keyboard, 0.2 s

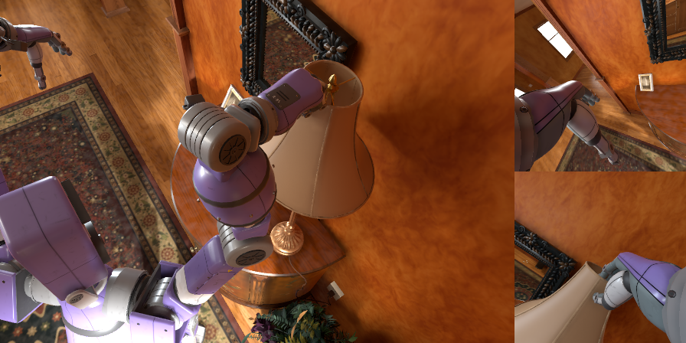R 97 449 390, 42 82 38, 64 -57 52, 6, tips 16 38 123, 24 62 125, 6 55 125, -10 43 56. L -475 611 638, 0 100 0, -20 0 -98, 96, tips 15 12 123, 21 -106 124, 4 -106 125, -13 -107 122. Camera 1246, 3 87 50, 100 -3 0

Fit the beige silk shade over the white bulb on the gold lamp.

R> a1 f1 w2 e3 x5
